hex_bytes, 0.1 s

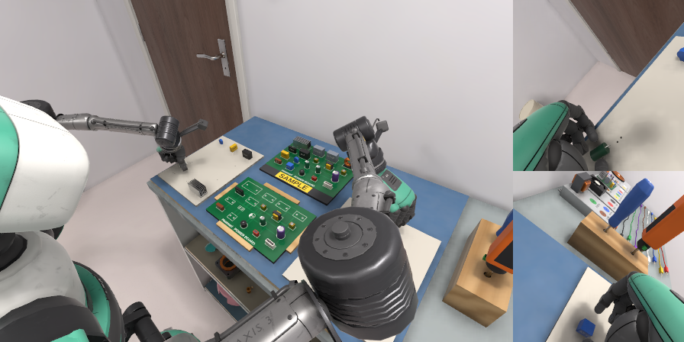R 254 492 382, 0 100 0, 72 0 -69, 21, tips 15 21 124, 15 71 125, 7 44 74, -10 40 66, -21 39 59. L -307 528 681, 0 100 0, 50 0 -87, 13, tips 17 -27 107, 18 -67 107, 6 -44 74, -10 -40 66, -22 -39 60. Base. Camera 551, -6 64 76, 100 10 0

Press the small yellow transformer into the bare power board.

800800800800800800C73800800800800800800800800800800800800800800800801804821800800800DDD800800800800800800800800800800800800800800800800800800
